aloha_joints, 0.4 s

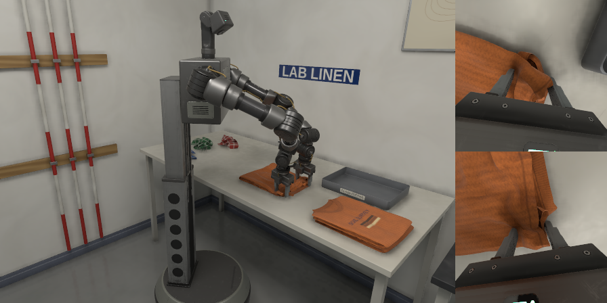R joints 68 2 -123 81 -41 -15 -63, 423 2 19, 2 21 -98, 76 -64 -12, 56. L joints 66 1 -112 49 -66 -15 12, 550 152 19, 6 22 -97, 76 -64 -10, 67. Torso joints 905. Base. Camera 316 -1484 736, -11 94 -32, 99 12 1
[1.150, 0.024, -1.960, 0.858, -1.148, -0.261, 0.216, 0.61, 1.192, 0.038, -2.141, 1.420, -0.723, -0.267, -1.094, 0.51, 0.905, 0.000, 0.000, 0.000]

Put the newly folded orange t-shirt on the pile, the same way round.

[1.146, 0.026, -1.961, 0.856, -1.163, -0.258, 0.220, 0.50, 1.185, 0.038, -2.138, 1.417, -0.713, -0.253, -1.106, 0.42, 0.904, 0.000, 0.000, 0.000]
